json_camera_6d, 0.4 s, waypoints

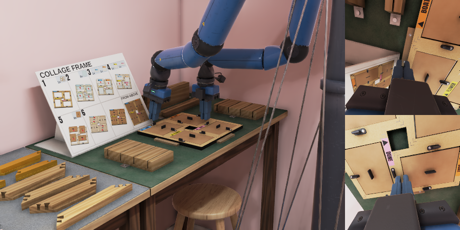R 125 4 1908, 1 95 30, -80 -17 57, 6. L -71 4 1903, -15 90 40, 79 35 -50, 6. Base. Camera 614, -1 -95 -30
{"right": {"position": [0.125, 0.004, 1.908], "rotation": [-0.597, 0.244, -0.765, -0.803, -0.169, 0.572], "gripper": 0.006}, "left": {"position": [-0.071, 0.004, 1.903], "rotation": [0.598, -0.244, 0.764, 0.788, 0.352, -0.504], "gripper": 0.006}, "base": [0.000, 0.000, 0.000]}

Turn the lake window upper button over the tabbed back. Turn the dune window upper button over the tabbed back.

{"right": {"position": [0.141, 0.018, 1.896], "rotation": [-0.605, 0.246, -0.758, -0.796, -0.180, 0.578], "gripper": 0.009}, "left": {"position": [-0.056, 0.019, 1.892], "rotation": [0.597, -0.246, 0.764, 0.788, 0.357, -0.501], "gripper": 0.008}, "base": [0.000, 0.000, 0.000]}
